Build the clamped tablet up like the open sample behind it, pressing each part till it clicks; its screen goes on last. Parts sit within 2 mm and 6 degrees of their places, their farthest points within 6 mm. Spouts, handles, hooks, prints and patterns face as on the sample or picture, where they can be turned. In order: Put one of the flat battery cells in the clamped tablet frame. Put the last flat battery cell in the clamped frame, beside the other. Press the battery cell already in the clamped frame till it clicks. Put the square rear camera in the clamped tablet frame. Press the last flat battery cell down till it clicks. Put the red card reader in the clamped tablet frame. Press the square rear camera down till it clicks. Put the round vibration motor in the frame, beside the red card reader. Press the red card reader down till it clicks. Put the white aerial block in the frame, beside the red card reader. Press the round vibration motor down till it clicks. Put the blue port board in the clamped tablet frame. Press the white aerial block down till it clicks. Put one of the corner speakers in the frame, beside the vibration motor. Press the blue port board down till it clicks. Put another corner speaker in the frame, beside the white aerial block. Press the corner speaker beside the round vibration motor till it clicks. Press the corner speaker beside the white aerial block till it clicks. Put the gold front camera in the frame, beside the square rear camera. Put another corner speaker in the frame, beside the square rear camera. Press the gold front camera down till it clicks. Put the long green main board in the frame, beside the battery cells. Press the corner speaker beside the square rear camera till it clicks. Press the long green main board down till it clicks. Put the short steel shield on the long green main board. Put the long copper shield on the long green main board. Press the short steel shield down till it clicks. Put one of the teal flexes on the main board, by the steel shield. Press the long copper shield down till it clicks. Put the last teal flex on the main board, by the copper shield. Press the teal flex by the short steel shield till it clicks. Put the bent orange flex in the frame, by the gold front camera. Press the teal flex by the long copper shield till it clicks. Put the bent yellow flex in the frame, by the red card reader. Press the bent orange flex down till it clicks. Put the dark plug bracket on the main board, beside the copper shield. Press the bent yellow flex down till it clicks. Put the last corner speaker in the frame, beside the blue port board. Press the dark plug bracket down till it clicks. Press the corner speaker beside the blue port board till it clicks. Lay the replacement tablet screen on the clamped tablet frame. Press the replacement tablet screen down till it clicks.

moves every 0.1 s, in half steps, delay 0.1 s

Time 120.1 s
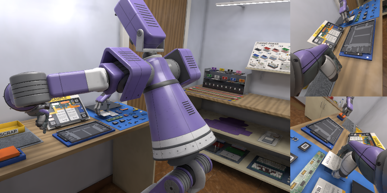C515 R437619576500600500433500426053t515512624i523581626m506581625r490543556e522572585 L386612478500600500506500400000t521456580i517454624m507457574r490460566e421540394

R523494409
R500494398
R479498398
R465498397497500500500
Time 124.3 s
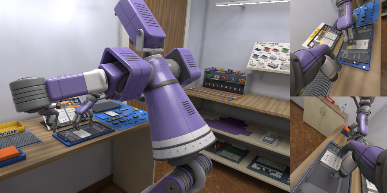C515 R423617513500600499434499425063t515507624i524586626m506586625r490542559e503581569 L395613485500600500506500400000t521456580i517454624m507457574r490460566e419545396

R538500603r500499504 L586516576
R538500603 L581512570
R538500605501500499500 L566512556
R538500603 L545508538
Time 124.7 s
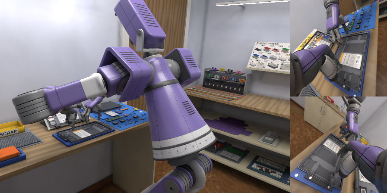C515 R432615536499600499433499426063t515508624i524586626m506586625r490540566e515578579 L414617502500600500504500400000t521456580i517454624m507457574r490460566e416558405

R537500601 L522504518
R538502605
R534502604
R531504607
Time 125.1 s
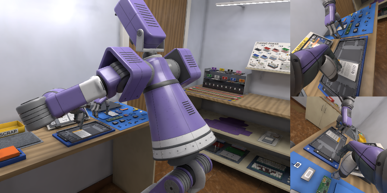C515 R440615557499600500433499425063t515508624i524586626m506586625r490540566e526575585 L420618508500600500505500400000t521456580i517454624m507457574r490460566e415564409

R524506608
R517508606e505480512
R511510605e492478509
R509510594
